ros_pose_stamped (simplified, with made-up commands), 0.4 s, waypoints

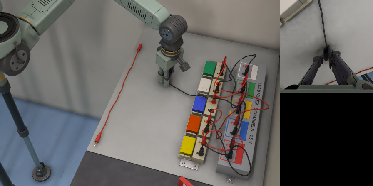R 732 77 19, -4 4 -100, -75 -66 0, 12. Base. Camera 621 -873 1084, 1 64 -77, 100 -2 -1
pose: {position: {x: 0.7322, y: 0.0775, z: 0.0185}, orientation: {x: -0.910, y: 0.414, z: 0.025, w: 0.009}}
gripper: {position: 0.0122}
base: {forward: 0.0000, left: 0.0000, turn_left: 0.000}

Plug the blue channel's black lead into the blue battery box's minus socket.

pose: {position: {x: 0.7431, y: 0.0708, z: 0.0760}, orientation: {x: -0.893, y: 0.392, z: 0.046, w: -0.217}}
gripper: {position: 0.0097}
base: {forward: 0.0001, left: 0.0000, turn_left: 0.000}
